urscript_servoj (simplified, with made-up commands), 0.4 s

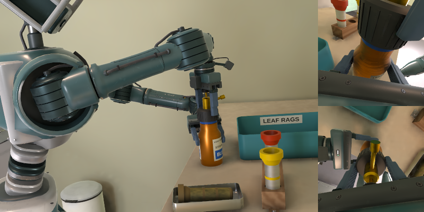R joints 102 10 -99 73 -76 87 -126, 508 -5 998, 0 0 -100, 15 -99 0, 65. L joints 67 26 -83 63 -34 64 -93, 508 -8 900, -24 -91 -35, -97 25 1, 72. Torso joints 377. Base. Camera 15 -1061 1280, 30 93 -21, 94 -32 -11
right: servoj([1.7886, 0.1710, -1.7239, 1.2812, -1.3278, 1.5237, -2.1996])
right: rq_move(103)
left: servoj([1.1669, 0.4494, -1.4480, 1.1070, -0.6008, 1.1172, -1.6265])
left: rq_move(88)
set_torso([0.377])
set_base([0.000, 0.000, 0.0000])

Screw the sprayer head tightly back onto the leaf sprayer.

right: servoj([1.7832, 0.1780, -1.7280, 1.2923, -1.3333, 1.5153, -2.1971])
right: rq_move(126)
left: servoj([1.1662, 0.4486, -1.4486, 1.1062, -0.6015, 1.1165, -1.6273])
left: rq_move(110)
set_torso([0.378])
